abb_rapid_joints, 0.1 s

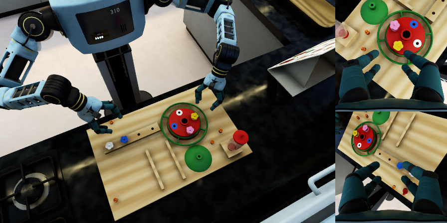R joints 40 54 -34 129 -106 83 -59, 437 -124 187, 30 46 -84, 51 -82 -27, 46, tips 19 -31 131, 19 31 131, -19 31 131, -19 -31 131. L joints 27 70 -30 113 -95 67 -113, 481 264 115, 31 -41 -86, -80 -59 -1, 50, tips 19 33 131, 19 -33 131, -19 -33 131, -19 33 132. Torso joints 795. Base. Camera 805 -78 880, -41 20 -89, 42 91 1
T_ROB_R: MoveAbsJ [40.4,53.6,-34.0,129.5,-105.6,82.6,-59.0], vmax, fine, tool0;
T_ROB_R: g_MoveTo 46.2;
T_ROB_R: Set_thumb [18.6,-31.4,131.1];
T_ROB_R: Set_index [18.6,31.0,130.9];
T_ROB_R: Set_middle [-18.6,31.4,131.3];
T_ROB_R: Set_ring [-18.6,-31.1,130.9];
T_ROB_L: MoveAbsJ [27.3,70.4,-29.5,113.3,-95.0,67.4,-113.5], vmax, fine, tool0;
T_ROB_L: g_MoveTo 50.2;
T_ROB_L: Set_thumb [18.6,33.3,130.8];
T_ROB_L: Set_index [18.6,-33.1,130.8];
T_ROB_L: Set_middle [-18.6,-33.3,131.0];
T_ROB_L: Set_ring [-18.6,33.1,131.6];
Set_torso [794.6];
Set_base [0.0,0.0,0.0];

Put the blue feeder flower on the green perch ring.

T_ROB_R: MoveAbsJ [39.5,50.9,-40.6,124.9,-111.1,79.3,-73.6], vmax, fine, tool0;
T_ROB_R: g_MoveTo 46.6;
T_ROB_R: Set_thumb [18.6,-31.6,131.1];
T_ROB_R: Set_index [18.6,31.4,130.9];
T_ROB_R: Set_middle [-18.6,31.7,131.4];
T_ROB_R: Set_ring [-18.6,-31.4,130.9];
T_ROB_L: MoveAbsJ [22.7,77.3,-26.8,115.4,-89.2,63.9,-116.0], vmax, fine, tool0;
T_ROB_L: g_MoveTo 50.4;
T_ROB_L: Set_thumb [18.6,33.4,130.8];
T_ROB_L: Set_index [18.6,-33.3,130.8];
T_ROB_L: Set_middle [-18.6,-33.3,130.9];
T_ROB_L: Set_ring [-18.6,33.3,131.4];
